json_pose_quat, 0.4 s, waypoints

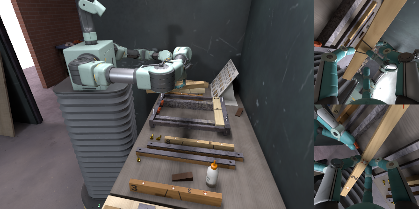R 475 34 257, -8 47 -88, 15 -87 -48, 15, tips 0 -23 146, 8 10 142, -6 10 142. L 463 92 272, 16 -89 -42, 89 -6 45, 68, tips 0 42 147, 36 -21 147, -36 -21 147. Base. Camera 391 -948 663, -3 88 -48, 100 2 -3
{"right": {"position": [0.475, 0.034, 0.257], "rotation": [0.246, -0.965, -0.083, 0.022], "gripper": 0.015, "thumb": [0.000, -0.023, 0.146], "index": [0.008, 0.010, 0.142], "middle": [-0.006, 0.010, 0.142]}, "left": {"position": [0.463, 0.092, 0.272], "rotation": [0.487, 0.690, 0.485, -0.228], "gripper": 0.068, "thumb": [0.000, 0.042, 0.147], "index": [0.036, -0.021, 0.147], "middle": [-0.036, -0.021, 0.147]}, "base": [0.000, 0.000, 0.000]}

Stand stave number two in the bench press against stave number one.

{"right": {"position": [0.475, 0.032, 0.257], "gripper": 0.000, "thumb": [0.000, -0.004, 0.138], "index": [0.000, 0.000, 0.136], "middle": [0.002, -0.003, 0.135]}, "left": {"position": [0.473, 0.052, 0.255], "rotation": [0.492, 0.684, 0.489, -0.224], "thumb": [0.000, 0.041, 0.147]}}
